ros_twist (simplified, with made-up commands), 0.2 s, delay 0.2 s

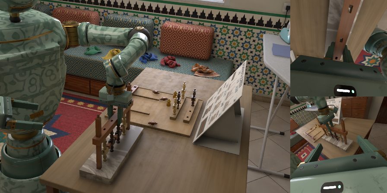R 461 -157 264, 36 88 -33, 93 -38 0, 110. L 502 124 153, -1 0 -100, -91 -42 1, 25. Base. Camera 1219 -505 752, -60 66 -46, 72 69 6

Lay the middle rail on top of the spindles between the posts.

right_twist: {linear: {x: 0.000, y: 0.000, z: 0.000}, angular: {x: 0.00, y: 0.00, z: 0.00}}
right_gripper: {position: 0.110}
left_twist: {linear: {x: -0.002, y: 0.002, z: -0.046}, angular: {x: 0.00, y: 0.00, z: 0.00}}
left_gripper: {position: 0.000}
cmd_vel: {linear: {x: 0.000, y: 0.000}, angular: {z: 0.00}}
